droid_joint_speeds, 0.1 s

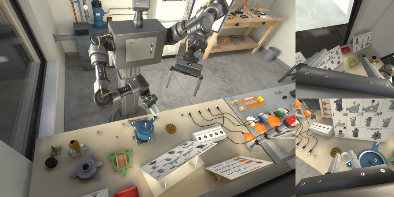R joints 69 13 -86 123 -81 -63 -25, 482 14 228, 62 39 -68, 53 -85 0, 28. L joints 141 14 -121 94 -30 9 -34, 634 -6 624, 60 -51 -61, -64 -77 1, 110. Torso joints 873. Base. Camera 985 -350 1082, -57 31 -76, 36 93 11

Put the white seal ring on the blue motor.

[0.10, 0.62, -0.34, 0.03, 1.02, 0.01, -0.80, 1.00, -0.03, 0.02, -0.01, 0.04, 0.02, -0.05, -0.01, 0.00, 0.020, 0.000, 0.000, 0.00]
